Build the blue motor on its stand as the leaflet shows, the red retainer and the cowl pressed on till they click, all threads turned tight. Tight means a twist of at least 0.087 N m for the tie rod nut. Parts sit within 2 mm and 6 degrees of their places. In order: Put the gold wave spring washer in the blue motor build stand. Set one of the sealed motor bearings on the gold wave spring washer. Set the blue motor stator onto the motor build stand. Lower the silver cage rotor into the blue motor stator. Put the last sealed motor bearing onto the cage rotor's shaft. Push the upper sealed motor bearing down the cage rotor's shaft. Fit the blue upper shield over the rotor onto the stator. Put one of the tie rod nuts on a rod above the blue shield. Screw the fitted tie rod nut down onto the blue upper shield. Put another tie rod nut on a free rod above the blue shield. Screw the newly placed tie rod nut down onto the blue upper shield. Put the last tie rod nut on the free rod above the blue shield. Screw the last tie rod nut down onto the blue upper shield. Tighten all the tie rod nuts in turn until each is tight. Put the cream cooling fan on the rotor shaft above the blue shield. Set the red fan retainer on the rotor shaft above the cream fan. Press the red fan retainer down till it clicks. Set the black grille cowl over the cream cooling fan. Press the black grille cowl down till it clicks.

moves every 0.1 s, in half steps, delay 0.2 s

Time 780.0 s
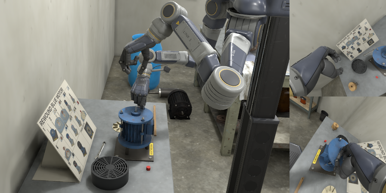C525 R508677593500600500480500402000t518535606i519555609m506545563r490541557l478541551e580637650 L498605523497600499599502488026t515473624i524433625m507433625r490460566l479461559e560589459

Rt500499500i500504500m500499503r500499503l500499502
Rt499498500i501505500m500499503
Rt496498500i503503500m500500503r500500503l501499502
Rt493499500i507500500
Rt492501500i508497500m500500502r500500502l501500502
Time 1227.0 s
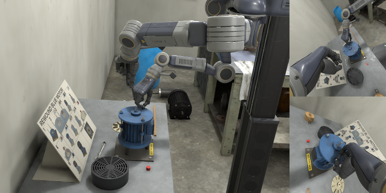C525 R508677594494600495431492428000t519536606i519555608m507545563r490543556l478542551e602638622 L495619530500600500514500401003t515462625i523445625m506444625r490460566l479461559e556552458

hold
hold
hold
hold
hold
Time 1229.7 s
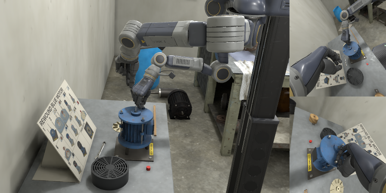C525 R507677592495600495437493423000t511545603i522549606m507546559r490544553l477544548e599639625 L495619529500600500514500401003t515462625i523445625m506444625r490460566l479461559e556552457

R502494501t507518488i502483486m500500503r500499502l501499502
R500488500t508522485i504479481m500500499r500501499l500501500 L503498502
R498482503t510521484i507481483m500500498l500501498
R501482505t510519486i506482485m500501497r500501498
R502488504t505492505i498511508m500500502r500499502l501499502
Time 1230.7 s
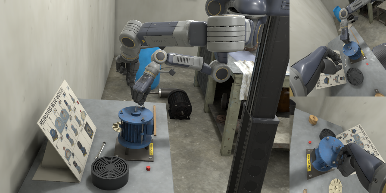C525 R506674592495600494437492423000t512547603i521546605m506543569r490541562l479540556e598639626 L496619530500600500514500401003t515462625i523445625m506444625r490460566l479461559e556552458

R501498503m500500502
Ri502508503l501500501
Rt502500500i501501500m500500499r500500499l501500499
Rt503512492i502488491m500500497r500500498
Rt505522484i503480484r500500497l500500497
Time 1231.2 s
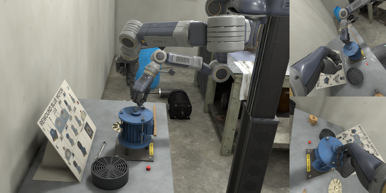C525 R506674592495600494437492423000t514540605i522554608m506543574r490541565l478539559e598640627 L496619530500600500514500401003t515462625i523445625m506444625r490460566l479461559e556552458

Rt505523481i505479481m500500497
Rt505519485i507483485
R506500501t503505495i504496495m500500501r500500501l501500501
R508500502501500498500t501489501i501511501r500500502l500500502
R508500502t501483503i501516502m500500504l500500503
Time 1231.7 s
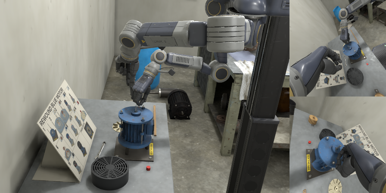C525 R506674592495600494437492423000t514543604i519552606m507543570r490540563l479539556e598640627 L495619530500600500514500401003t515462625i523445625m506444625r490460566l479461559e556552458

R508500502501500498500i497515504r500500502
R508500502t500491501i498507502r500500502
R508500502501500498500t501498500
R510502503t501501500i499499500
R508502502501500498500
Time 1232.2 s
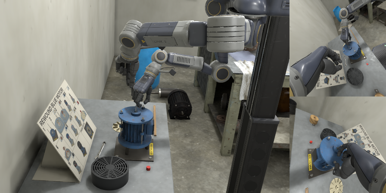C525 R508674592496600495437494423013t515527606i521567609m507543574r490540566l478539559e599639626 L495619530500600500514500401003t515462625i523445625m506444625r490460566l479461559e556552458

R503500502t501502500i499498500
Ri499499500
hold
Ri498499499
R503502502500494500500t500501500
R502504504500486500500
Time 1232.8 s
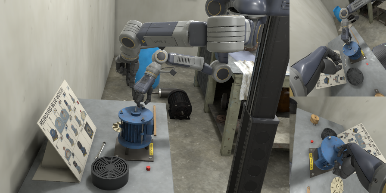C525 R509674593497600496437495423010t517529606i519565609m507543574r490540566l478539559e599639626 L495619530500600500514500401003t515462625i523445625m506444625r490460566l479461559e556552458

R501506503500482500500i500499500
R501506503500482500500t501500500
R503508502500482500500
R502508504500480500500
R502506504499486502500
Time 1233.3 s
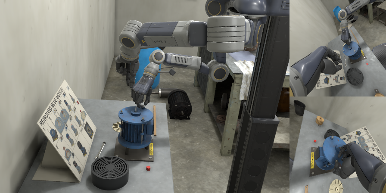C525 R509676593498600496447496415008t517530606i518564608m507543574r490540566l478539559e596640628 L495619530500600500514500401003t515462625i523445625m506444625r490460566l479461559e556552458

R502500501499494502500
hold
R503500502
hold
hold
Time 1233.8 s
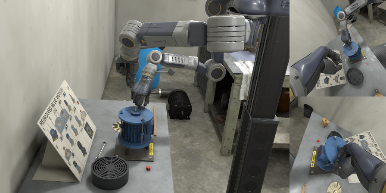C525 R509677593498600496456495410008t518530606i518564608m507543574r490540566l478539559e593640630 L495619530500600500514500401003t515462625i523445625m506444625r490460566l479461559e556552458

R502498501i500499500
Rt499505500i500495500
hold
Rt500504500i501495500
Ri501495500
Rt501501500i501495500
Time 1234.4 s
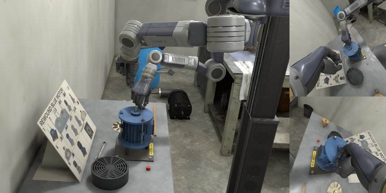C525 R509677593498600496456495410002t517534606i518560608m507543574r490540566l478539559e593640630 L495619530500600500514500401003t515462625i523445625m506444625r490460566l479461559e556552458

Rt500502500i500495500
Rt500503500i500499500
Rt500500499i500498498
Rt501502498i501496497m500500497r500500497l501500498
hold
Rt500503498i501495498m500500497r500500497l501500497
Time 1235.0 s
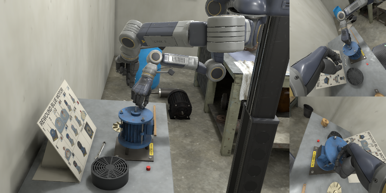C525 R509677593498600496456495410000t518535607i519556609m507543574r490540566l478539559e593640630 L496619530500600500514500401003t515462625i523445625m506444625r490460566l479461559e556552458

Rm500500497r500500497
Rm500500497r500500497l500500498
Rm500500497r500500497l500500498
Rm500500497r500500497l500500498
hold
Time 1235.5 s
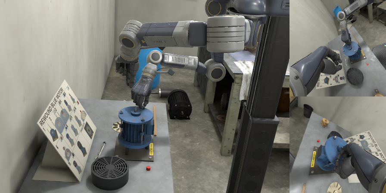C525 R509677593498600496456495410000t518535606i519555608m507544569r490540562l479539556e593640630 L495619529500600500514500401003t515462625i523445625m506444625r490460566l479461559e556552457

Rm500500497r500501498l500501498
hold
hold
Rm500501499r499501499l500501499
hold
hold
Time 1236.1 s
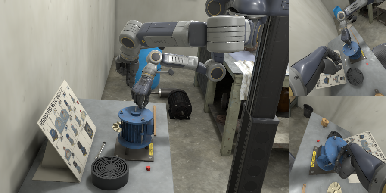C525 R509677593498600496456495411000t518535606i519555608m507544565r490541558l479540553e593640630 L495619529500600500514500401003t515462625i523445625m506444625r490460566l479461559e556552458

hold
Rt500505498i501494497m500500501
R503502502t501509495i502490494l501500501
Rt502514493i503486491r500501500l501500500
R503504502m500500499r500501499
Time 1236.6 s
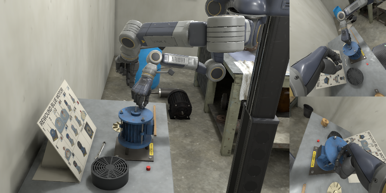C525 R509677593498600496456495411000t518535606i519555608m507544564r490542557l478541552e593640630 L495619529500600500514500401003t515462625i523445625m506444625r490460566l479461559e556552458

Ri501486491l500500499
Rm500501498
Rr500501499
hold
Rt502517490i503483488
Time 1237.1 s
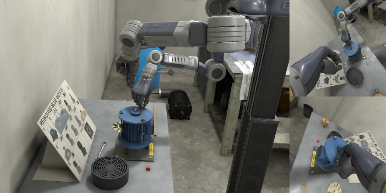C525 R509677593497600496456495411000t517535606i519555608m507544564r490542557l478541552e593640630 L496619529500600500514500401003t515462625i523445625m506444625r490460566l479461559e556552458

Rt504524483i505477481
Rt504526482i505476480
Ri506475480
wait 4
R501504503500514500500
R501504503500528500500
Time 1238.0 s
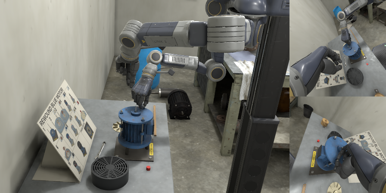C525 R509677593498600496456495410000t517535606i519556609m507545563r490543556l478541551e593640630 L496619530500600500514500401003t515462625i523445625m506444625r490460566l479461559e555552458

R501504503500534500500
R501504503500534500500
R501504503500534500500
R500504504500532500500
R500504504500520500500
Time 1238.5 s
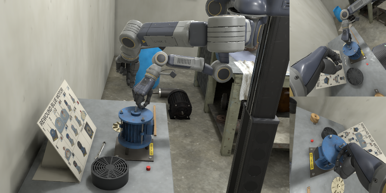C525 R509677593497600496434495425000t516535606i519556609m507545563r490543556l478541551e600639625 L496619529500600500514500401003t515462625i523445625m506444625r490460566l479461559e555552458

hold
hold
hold
hold
hold
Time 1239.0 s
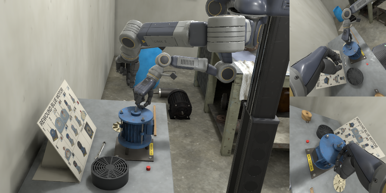C525 R509677593497600497426495433000t516535606i519556609m507545563r490543556l478541551e603638622 L496619529500600500514500401003t515462625i523445625m506444625r490460566l479461559e555552458

hold
hold
hold
hold
hold
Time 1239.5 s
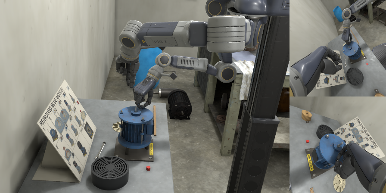C525 R509677593496600497426495433000t516535606i519556609m507545563r490543556l478541551e603638622 L496619529500600500514500401003t515462625i523445625m506444625r490460566l479461559e555552458

hold
hold
hold
hold
hold
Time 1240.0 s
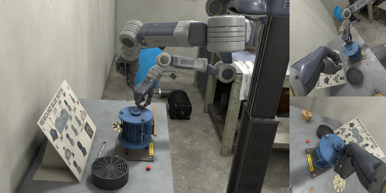C525 R509677593496600497426495433000t517535606i519556609m507545563r490543556l478541551e603638622 L496619529500600500514500401003t515462625i523445625m506444625r490460566l479461559e555552458

hold
hold
hold
R501504503502514501500
R501504503502526501500
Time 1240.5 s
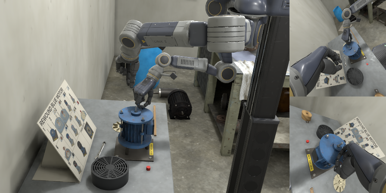C525 R509677593496600497426495433000t516535606i519555609m507545563r490543556l478541551e603638622 L496619529500600500514500401003t515462625i523445625m506444625r490460566l479461559e555552458

R501504503500520500500
hold
hold
hold
hold
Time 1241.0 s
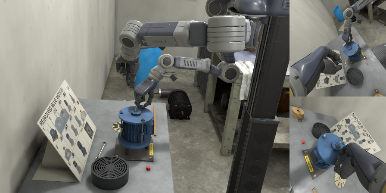C525 R509677593496600498418495443000t516535606i519555609m507545563r490543556l478541551e606637620 L496619529500600500514500401003t515462625i523445625m506444625r490460566l479461559e555552458

hold
hold
hold
hold
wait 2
R501504503500510500500e507496488
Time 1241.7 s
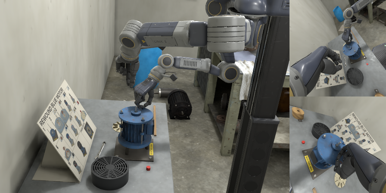C525 R509677593496600498418495443000t517535607i519555609m507545563r490543556l478541551e606637620 L496619530500600500514500401003t515462625i523445625m506444625r490460566l479461559e555552458

R501504503500518500500e511494481
hold
R501504503500504500500
hold
hold
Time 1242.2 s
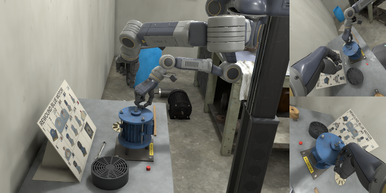C525 R509677593496600498414495450000t516535607i519555609m507545563r490543556l478541551e608637618 L496619529500600500514500401003t515462625i523445625m506444625r490460566l479461559e555552458

hold
hold
hold
hold
hold
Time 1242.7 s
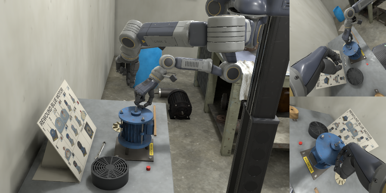C525 R509677593496600498413495450000t516535607i519555609m507545563r490543556l478541551e608637617 L496619530500600500514500401003t515462625i523445625m506444625r490460566l479461559e555552458

Rt506526481i506475478l500501499
hold
hold
R501504503
hold
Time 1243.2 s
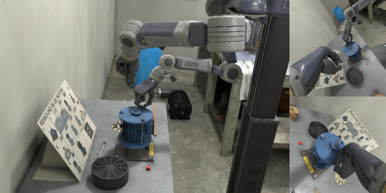C525 R509677593496600498413495450000t517535606i519555609m507545563r490543556l478542551e608637617 L496619530500600500514500401003t515462625i523445625m506444625r490460566l479461559e555552458

hold
hold
hold
hold
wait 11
R501504503500512500500
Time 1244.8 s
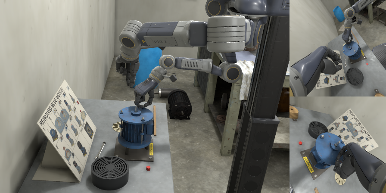C525 R509677593496600498413495450000t517535606i519555609m507545563r490543556l478542551e608637617 L496619530500600500514500401003t515462625i523445625m506444625r490460566l479461559e555552458

R501504503500522500500
R501504503500516500500
hold
hold
hold
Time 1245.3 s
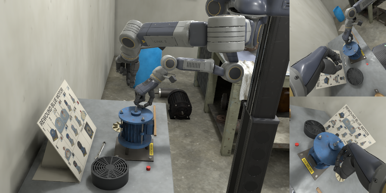C525 R509677593496600498409496459000t517535606i519555609m507545563r490543556l478542551e610636616 L496619529500600500514500401003t515462625i523445625m506444625r490460566l479461559e555552458

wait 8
Rt506526482i506475478
hold
hold
hold
hold
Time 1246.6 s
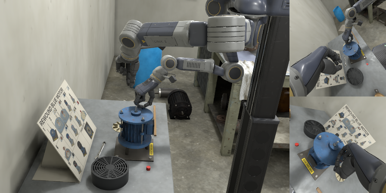C525 R509677593496600498409496460000t517535607i519555609m507545563r490543556l478542551e610636616 L496619530500600500514500401003t515462625i523445625m506444625r490460566l479461559e555552458

hold
hold
hold
hold
hold
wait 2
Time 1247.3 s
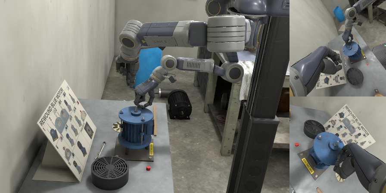C525 R509677593496600498409496460000t518535607i519555609m507545563r490543556l478542551e610636616 L496619530500600500514500401003t515462625i523445625m506444625r490460566l479461559e555552458

hold
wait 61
R501504503499512502500
R501504503499522502500
R501504503500516500500
hold
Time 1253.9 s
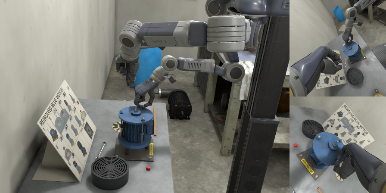C525 R509677593496600498407495463000t518535607i519555609m507545563r490543556l478542551e610635615 L496619530500600500514500401003t515462625i523445625m506444625r490460566l479461559e555552458

R501504503500502500500
hold
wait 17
Rt505526483i506475477
hold
hold
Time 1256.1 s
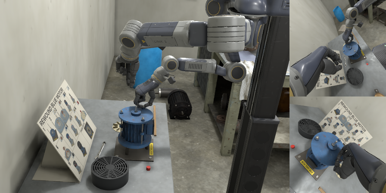C525 R509677593496600499405496470000t518535607i519555609m507545563r490543556l478542551e611635613 L496619530500600500514500401003t515462625i523445625m506444625r490460566l479461559e555552458

hold
hold
hold
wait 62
R501504503500512500500
R501504503500522500500
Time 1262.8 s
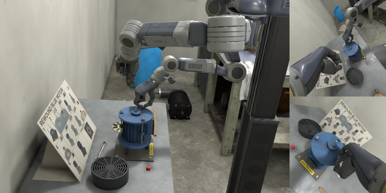C525 R509677593496600499405496470000t518535607i519555609m507545563r490543556l478542551e611635613 L496619530500600500514500401003t515462625i523445625m506444625r490460566l479461559e555552458

R501504503500516500500
hold
hold
hold
hold
hold
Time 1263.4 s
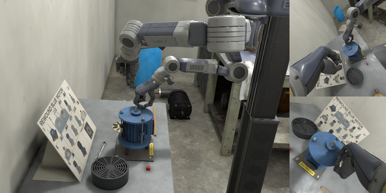C525 R509677593496600499402496480000t518535607i519555609m507545563r490543556l478542551e613634611 L496619530500600500514500401003t515462625i523445625m506444625r490460566l479461559e555552458

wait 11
Rt506525484i507475476
hold
hold
hold
hold
hold
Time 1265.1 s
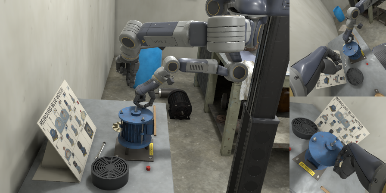C525 R509677593496600499402496480000t518535606i519555608m507545563r490543556l478542551e613634611 L496619530500600500514500401003t515462625i523445625m506444625r490460566l479461559e555552458

R502504501
hold
hold
hold
hold
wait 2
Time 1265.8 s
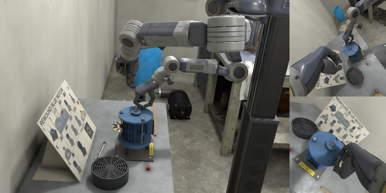C525 R509677594496600499402496480000t518535606i519555608m507545563r490543556l478542551e613634611 L496619530500600500514500401003t515462625i523445625m506444625r490460566l479461559e555552458

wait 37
Rt504526484
hold
hold
hold
hold
hold
hold
hold
hold
hold
hold
hold
hold
hold
hold
hold
hold
hold
hold
hold
hold
R502504501500512500500
R502504501500522500500
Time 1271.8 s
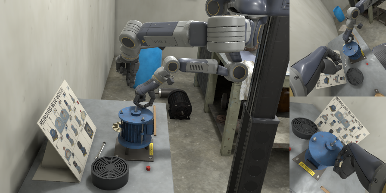C525 R509677594496600499402496480000t518535607i519555608m507545563r490543556l478542551e613634610 L496619530500600500514500401003t515462625i523445625m506444625r490460566l479461559e555552458

hold
R502504501501504503500
Re503496490
hold
hold
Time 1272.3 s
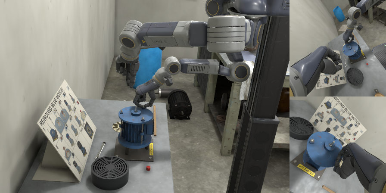C525 R509677593495600500401495490000t517535607i519555608m507545563r490543556l478542551e614632607 L496619529500600500514500401003t515462625i523445625m506444625r490460566l479461559e555552458

hold
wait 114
R501504503498504499500
R501504503498516499500e500498496
R501504503500526500500e502496492
R501504503502520501500
